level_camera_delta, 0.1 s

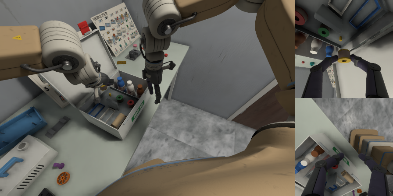R 21 391 325, 0 100 0, 36 0 -93, 37, tips 0 -7 145, 0 47 147. L -204 384 368, -15 82 55, -97 -2 -23, 27, tips 0 23 146, 0 -21 146. Base. Camera 564, 0 80 61, 100 0 0

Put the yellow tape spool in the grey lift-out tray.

R500500500500500500499t500500500i500500500 L509526515505493500485t500487496i500518494 B500500500
